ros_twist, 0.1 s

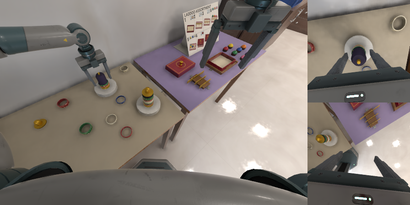R 470 -228 319, 0 0 -100, 0 -100 0, 128. L 612 332 81, 0 0 -100, 65 -76 0, 88. Base. Camera 127 3 571, 56 2 -83, 3 -100 0

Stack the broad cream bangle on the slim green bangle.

right_twist: {linear: {x: 0.000, y: 0.000, z: 0.000}, angular: {x: 0.00, y: 0.00, z: 0.00}}
right_gripper: {position: 0.128}
left_twist: {linear: {x: 0.027, y: -0.014, z: 0.204}, angular: {x: 0.00, y: 0.00, z: 0.00}}
left_gripper: {position: 0.088}
cmd_vel: {linear: {x: 0.000, y: 0.000}, angular: {z: 0.00}}
